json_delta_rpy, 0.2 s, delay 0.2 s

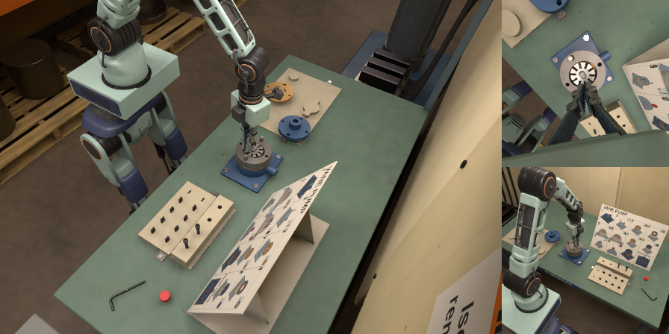R 458 23 120, 0 0 -100, 95 -32 0, 3. Base. Camera 809 -616 924, -29 55 -78, 86 51 4

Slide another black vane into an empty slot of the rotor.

{"arm": {"position": {"x": -0.1, "y": 0.0, "z": -0.4}, "grip": 0.00}}
